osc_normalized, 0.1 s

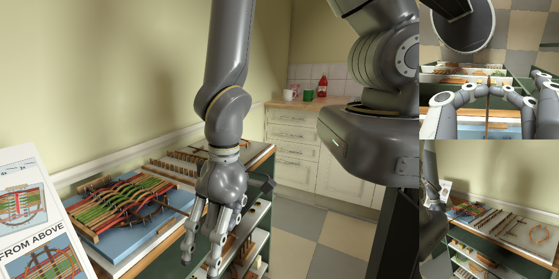R 369 119 47, 0 0 -100, 40 92 0, 0, tips 0 -13 158, 30 95 176, 0 9 161, -30 95 176. Base. Camera 309 518 390, 20 -93 -31, -98 -20 -4

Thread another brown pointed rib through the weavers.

[0.050, -0.018, 0.001, 0.049, -0.022, 0.000, 1.00, 0.000, 0.000, 0.000, 0.000, 0.000, 0.000, 0.000, 0.000, 0.000, 0.000, 0.000, 0.000, 0.000, 0.000, 0.000]
